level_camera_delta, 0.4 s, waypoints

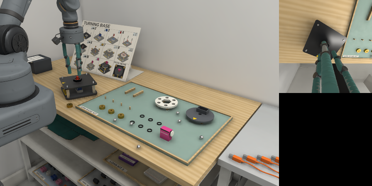R -292 405 1083, 1 100 0, 99 -1 14, 45. Camera 1319, 0 43 90, 100 -1 0

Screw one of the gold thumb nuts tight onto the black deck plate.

R499490448499464500492
